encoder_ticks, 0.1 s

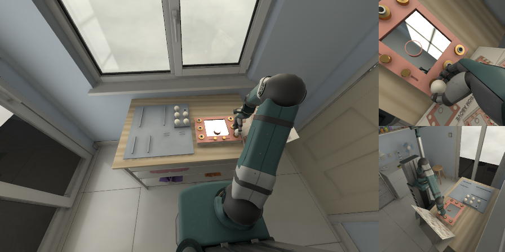R joints 25 37 101 42 -20, 479 -196 842, -60 6 -80, 79 -8 -60, 33, tips 15 23 124, 24 70 125, 6 71 125. Torso joints 583. Base. Head -5 52. Camera 15 167 1528, 61 -6 -79, -9 -100 0
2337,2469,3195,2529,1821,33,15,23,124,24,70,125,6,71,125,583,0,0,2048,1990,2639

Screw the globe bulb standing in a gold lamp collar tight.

2362,2461,3210,2522,2126,18,16,41,120,23,61,123,6,61,122,583,0,0,2048,1989,2639
